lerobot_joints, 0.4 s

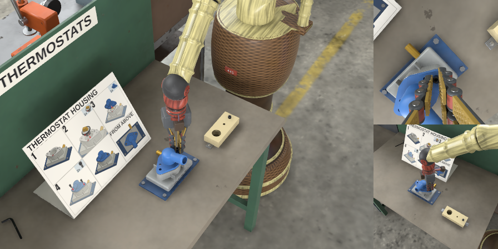R joints -9 40 22 68 0 49 -40, 737 112 102, 1 0 -100, -76 65 -1, 10. Torso joints 270. Camera 1595 790 1405, -54 -40 -74, -59 81 -1
{"j1.pos": -9.0, "j2.pos": 40.4, "j3.pos": 21.8, "j4.pos": 68.0, "j5.pos": -0.3, "j6.pos": 48.9, "j7.pos": -40.5, "grip.pos": 8, "t1.pos": 269.9}

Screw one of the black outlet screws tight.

{"j1.pos": -9.0, "j2.pos": 40.4, "j3.pos": 21.9, "j4.pos": 67.8, "j5.pos": -0.1, "j6.pos": 49.3, "j7.pos": 11.4, "grip.pos": 0, "t1.pos": 269.9}
